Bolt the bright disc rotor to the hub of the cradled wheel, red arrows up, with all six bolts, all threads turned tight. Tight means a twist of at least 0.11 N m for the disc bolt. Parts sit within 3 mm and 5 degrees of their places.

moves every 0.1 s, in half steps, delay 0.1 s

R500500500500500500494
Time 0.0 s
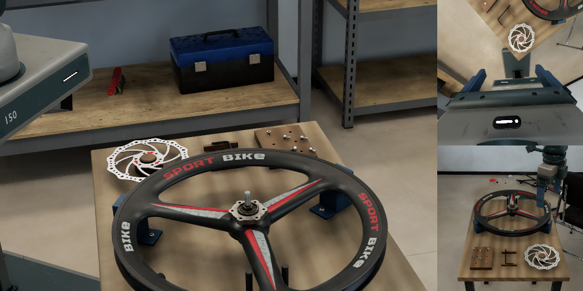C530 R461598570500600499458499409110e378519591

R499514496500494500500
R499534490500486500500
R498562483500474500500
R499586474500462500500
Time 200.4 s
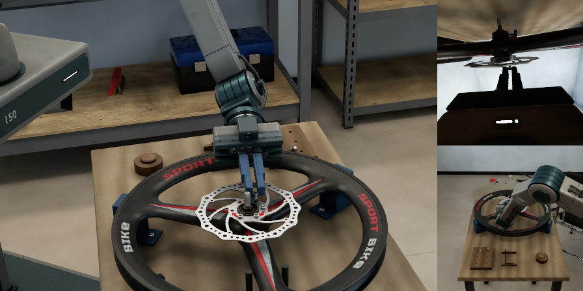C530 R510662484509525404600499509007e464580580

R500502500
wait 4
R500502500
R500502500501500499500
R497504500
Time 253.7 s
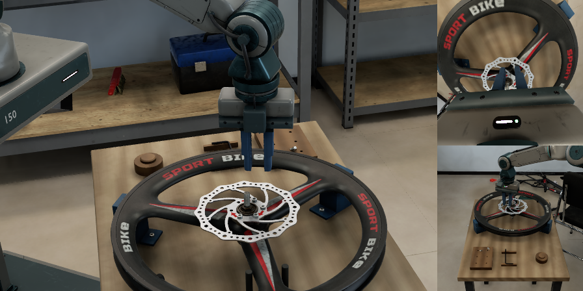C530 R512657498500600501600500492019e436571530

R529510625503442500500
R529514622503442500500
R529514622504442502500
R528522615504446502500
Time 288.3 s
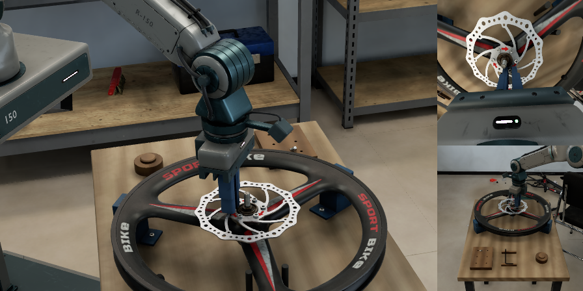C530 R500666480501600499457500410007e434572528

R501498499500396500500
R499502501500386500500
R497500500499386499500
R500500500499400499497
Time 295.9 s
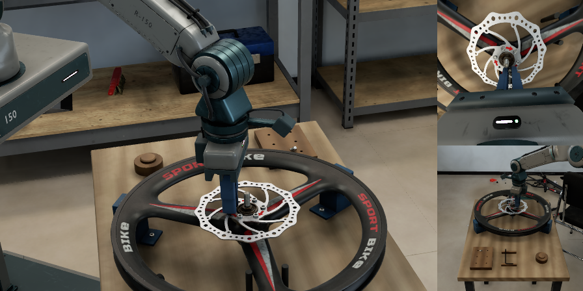C530 R500666480501600499472499404007e434573527

R501500499500440500505
R501500499500396500500
R499500499500386500500
R500498500499386499500
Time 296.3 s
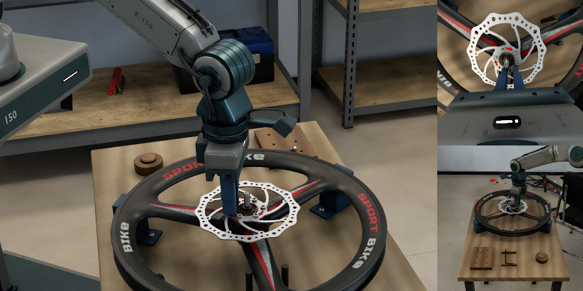C530 R500666480501600499493499400012e433573525

R500500500499400499497
R500500500500478500500
R500500500501562501492
R500500500500604500500
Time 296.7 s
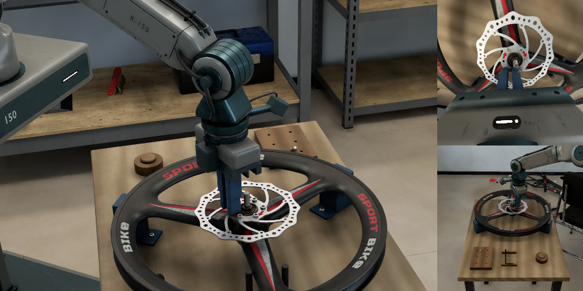C530 R500666480501600500548499412008e430574523

R500500500500612500500
R501500499500614500500
R501500499500600500509
R501500499500522500500
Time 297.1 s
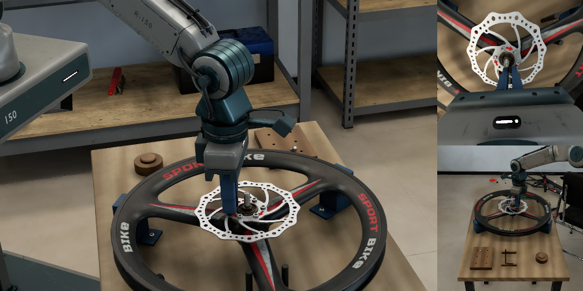C530 R500666480501600499472500404007e434573527

R500500497500438500510
R501500499500394500505e477508475
R500500500499386499500
R500498500499386499500
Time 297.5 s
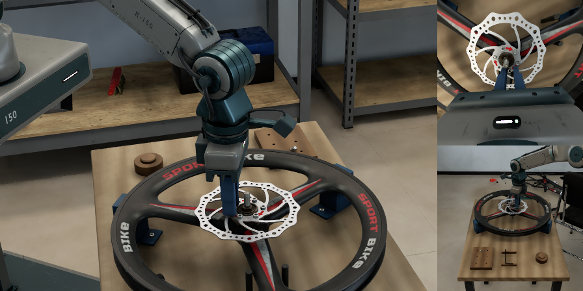C530 R500666480501600500494500400012e433573525

R499500501500394500500
R499500501500434500500
R500500500500474500500
hold
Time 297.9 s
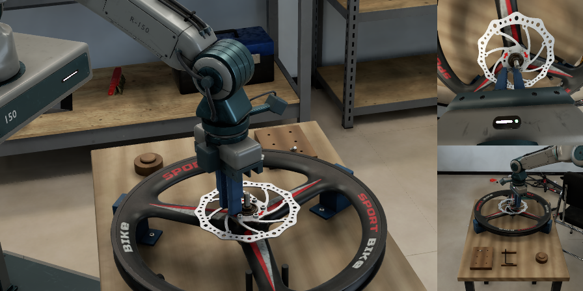C530 R500666480501600500559499419012e429575522

hold
R500500500500548500497
R500500500500594500500
R500500500500612500491
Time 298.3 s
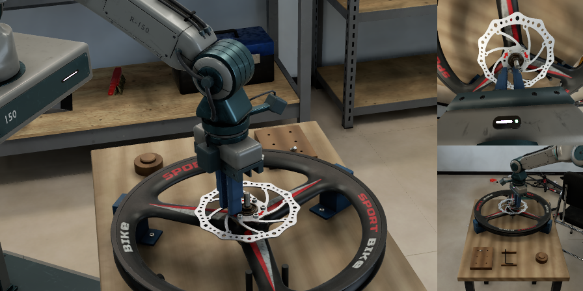C530 R500666480501600500551499414009e430574522

R500500500500612500500
R500500500503614500500
R500500500503600500497
R499500499500522500500
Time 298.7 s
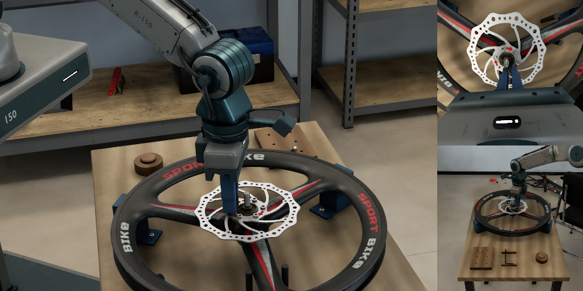C530 R500666480501600500472500404007e434573527

R499500499497438500506
R499500499497396500500
R500502500500386500500
R500500500500386500500
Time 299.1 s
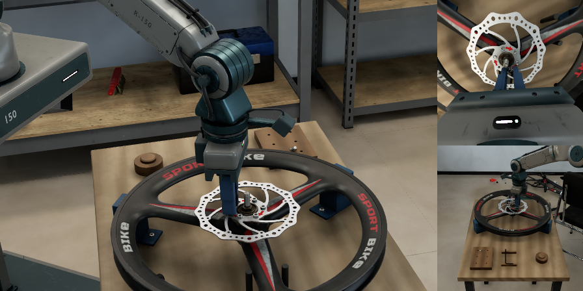C530 R500666480501600499493499400013e433573526

R500500500500402500496
R500500500500478500500
R501500501500560500492e505496506
R501500501500604500500
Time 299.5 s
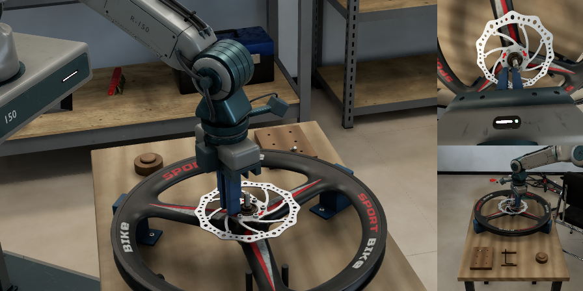C530 R500666480501600500548500412008e430574523

R501500501500614500500
R501500499500614500500
R501498499500598500509
R501498499500522500500
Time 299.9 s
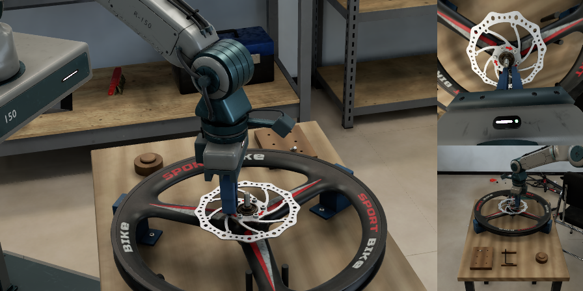C530 R500666480501600499472500404007e433572526

R501500499500440500510
R501500499500396500505
R499500499499386499500
R499500499499386499500
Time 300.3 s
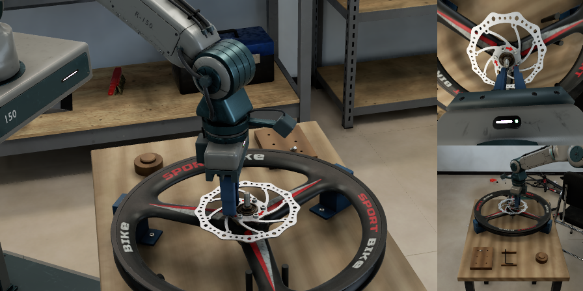C530 R500666480501600500493500400012e433573525

R500500500500402500497
R500500500500478500500
R500500500500560500491
R500500500500604500500
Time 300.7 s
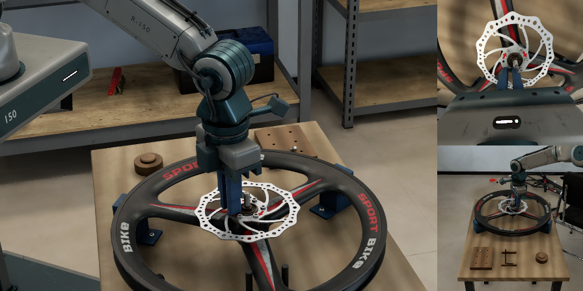C530 R500666480501600500548499412009e430574523

R500498500501614501500e515496516
R500498500501614501500
R500498500501598499497
R500498500500522500500
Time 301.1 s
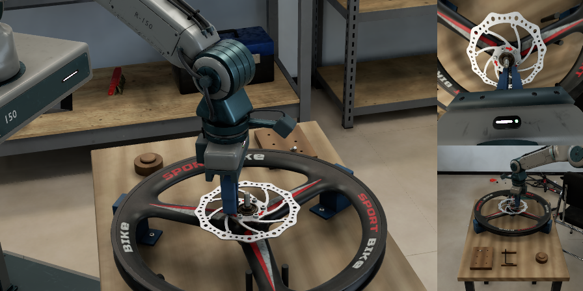C530 R500666480501600500472500404006e434573526

R499498499500440500506
R499498499500396500500
R500500500499386499500
R501502501497386500500
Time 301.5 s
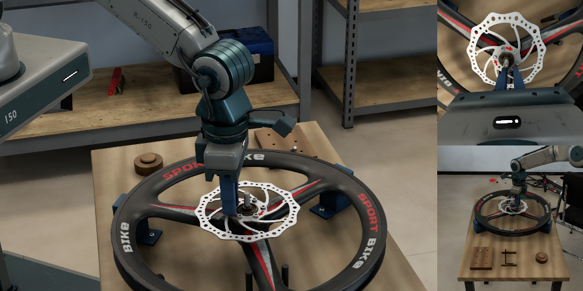C530 R500666480501600500493500400012e432573525

R500500500497402500497
R500500500500478500500
R499500499503562500487
R501500501501604501500
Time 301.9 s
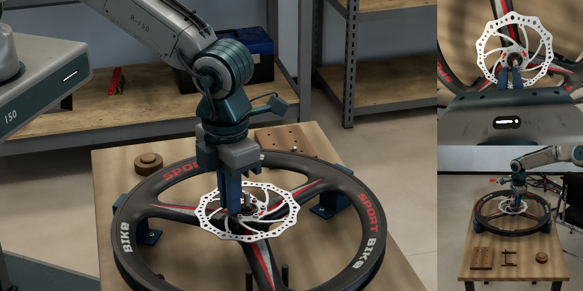C530 R500666480501600499548499412009e430574522

R501500501500614500500
R501500499500614500500
R501500499500598500500
R501500499500522500500
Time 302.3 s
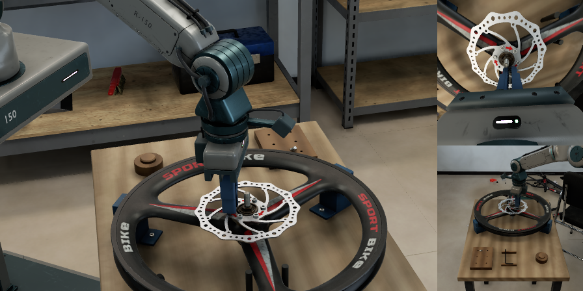C530 R500666480501600500472500404006e434573527

R501500499499440499510e485504484
R501500499499396499506
R499502499499384499500
R500500500500384500500
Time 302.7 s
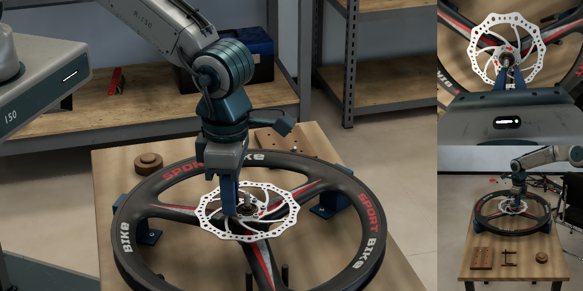C530 R500666480501600499492499400016e432573525

R500500500500402500493
R500500500500478500500
R500500500500562500500
R500500500500604500492
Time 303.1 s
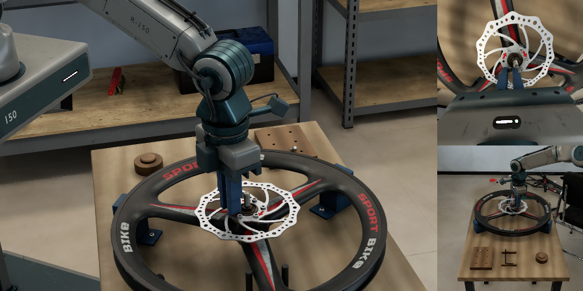C530 R500666480501600500548500412008e430575522

R500500500500612500500
R500500500500614500500
R501500499501600501497
R501500499500522500500
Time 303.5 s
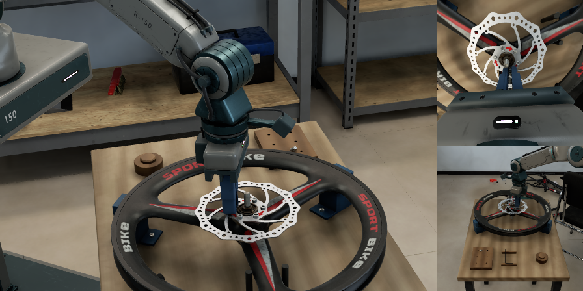C530 R500666480501600499472500404007e434572527

R501500499500438500505
R501500499499394499500
R499500499500386500500
R499498501500386500500e476508476
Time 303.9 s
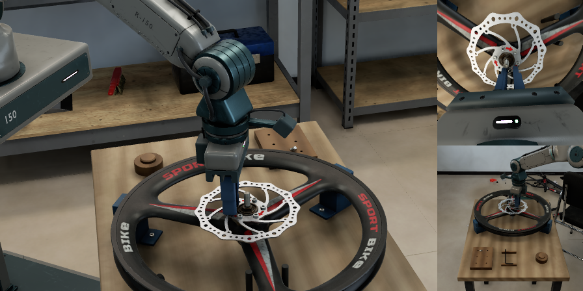C530 R500666480501600500493500400012e433573526

R500500500499394499500
R499500499499432499500
hold
R501500501500496500500
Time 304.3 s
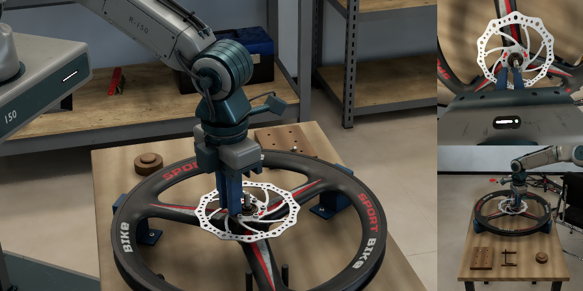C530 R500666480501600500559499419012e429575521

hold
R500500500500508500497
R500500500500546500500
R501500501500586500500
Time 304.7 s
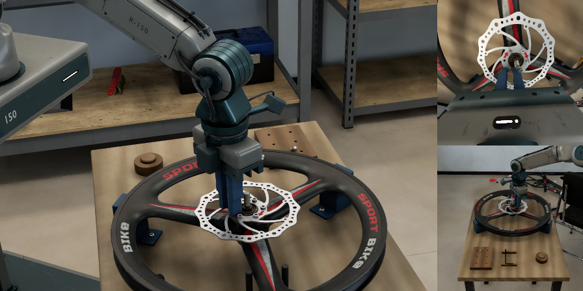C530 R500666480501600500559499419012e429575521

R501500501501608501492
R500498500501612501500
R500498500500612500500
R500498500500604500509
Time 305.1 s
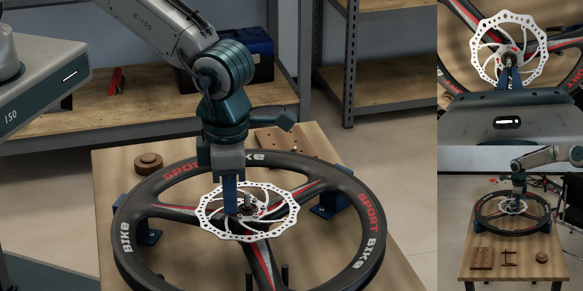C530 R500666480501600500493500400007e433573525

R500498500500554500500
R499498499500498500500
R499498499500468500500
R499498499500462500500
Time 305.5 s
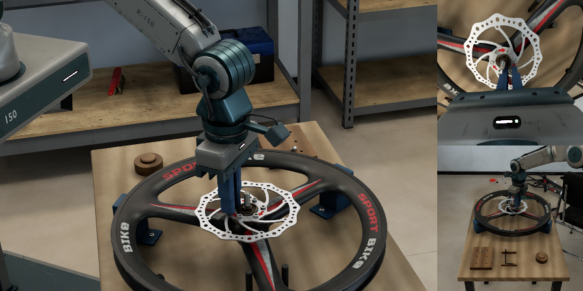C530 R500666480501600499454500411007e435572528

R499498499500460500500
R500498500500456500510
R500500500499432499505
R500500500499404499500
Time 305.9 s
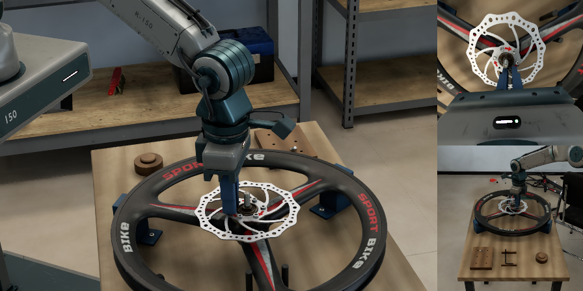C530 R500666480501600500482500402017e433573526

R499502499499390501500e479512476
R500500500499402501496
R500500500500478500500
R500500500501562499495
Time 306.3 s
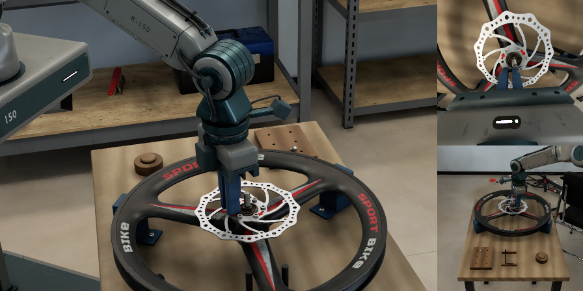C530 R500666480501600499550499413008e430575522

R501500501500606500500
R501500501500614500500
R501500499500614500500
R501500499501598499500
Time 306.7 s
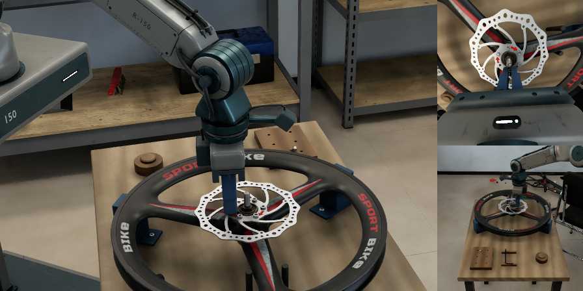C530 R500666480501600499492499400006e432573525

R501500499500522500500
R501500499500438500510
R501500499500394500506
R500502500499386499500
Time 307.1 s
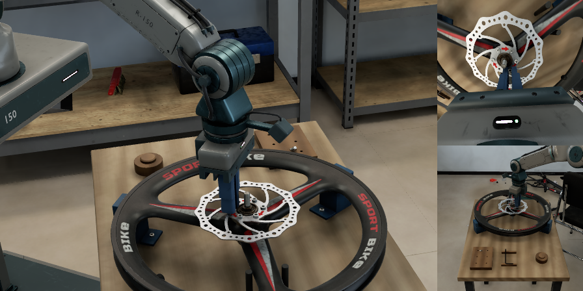C530 R500666480501600499473500404014e434573526

R499500499499386499500
R500500500500400500497
R500500500500478500500
R500500500500556500491
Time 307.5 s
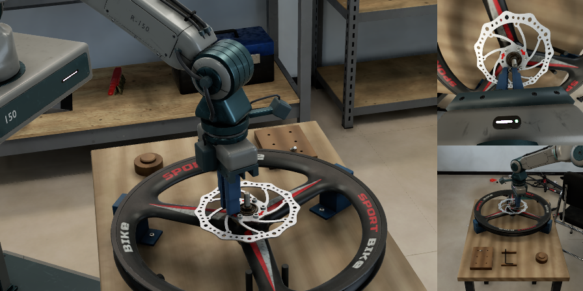C530 R500666480501600500550499413008e430575522

R500500500500574500500
R500500500500556500500
R500500500500542500500e503498503
R500500500500538500500
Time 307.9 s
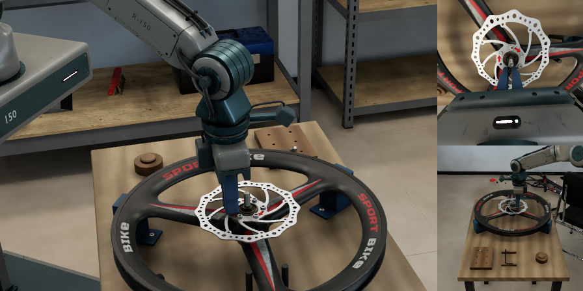C530 R500666480501600500514499401007e432573525

R500500500500538500500
R500500500501542501500
R500500500501568501500
R500500500500586500509
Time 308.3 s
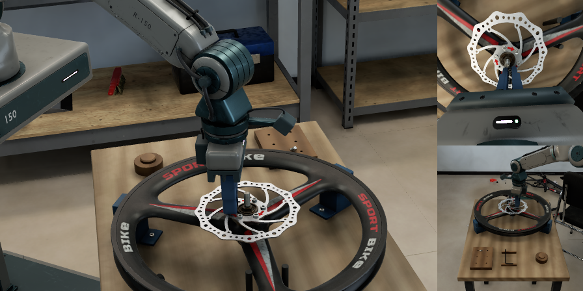C530 R500666480501600500485500401007e433573525

R500500500500548500500
R499500499500496500500
R499500499500468500500
R499500499500462500500
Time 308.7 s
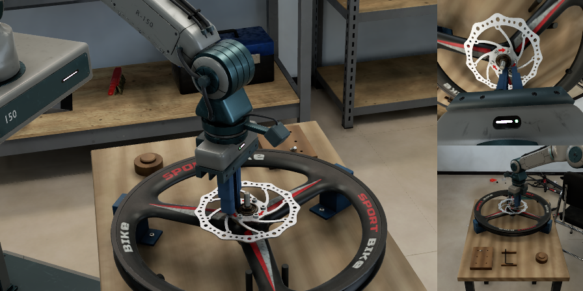C530 R500666480501600500454500411007e434572527

R500500500500462500500
R500500500499458501510
R500500500497432500505
R500500500499404499500
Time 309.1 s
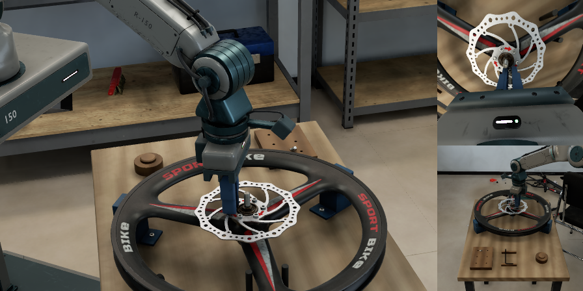C530 R500666480501600500481500402009e433573526

R499500499500390500500
R500500500500402500497
R501500501500478500500
R500500500500562500491
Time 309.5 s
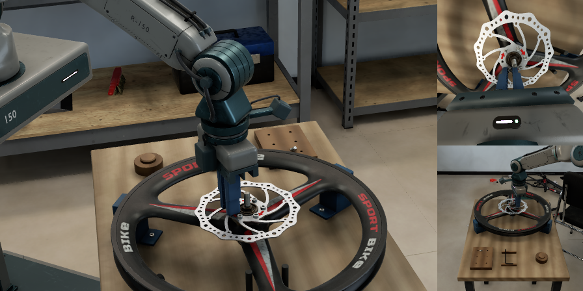C530 R500666480501600500550499413009e430574522

R500500500500604500500
R500500500501612501500e513496515
R500500500501614501500
R501500499500604500497
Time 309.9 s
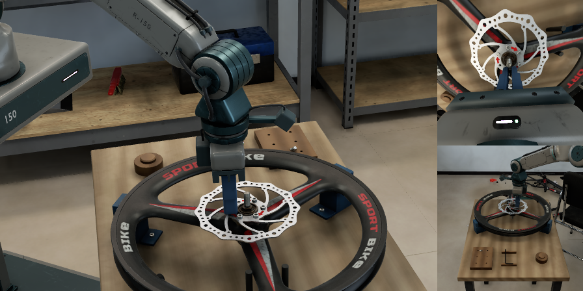C530 R500666480501600500493500400007e432573525

R501500499500554500500
R500500497500498500500
R500500497500468500500
R500500497499460499500
